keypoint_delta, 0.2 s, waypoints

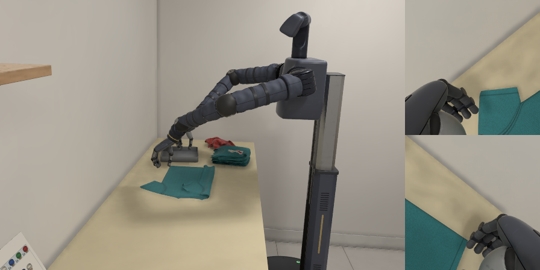R -82 599 2082, 8 100 -1, -99 8 11, 32, tips 15 23 124, 21 70 125, 4 71 125, -12 71 122, -27 73 109. L -170 599 1786, 8 100 -1, 99 -8 -11, 32, tips 15 -23 124, 21 -70 125, 4 -71 125, -12 -71 122, -28 -73 109. Base. Camera 726, 1 24 97, 100 -3 0

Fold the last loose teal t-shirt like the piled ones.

R485500503504500497495501498t500500500i500500500m500500500r500500500l500500500 L478500502505500501496501502t500500500i500500501m501499499r499501500l500500500 B500500500
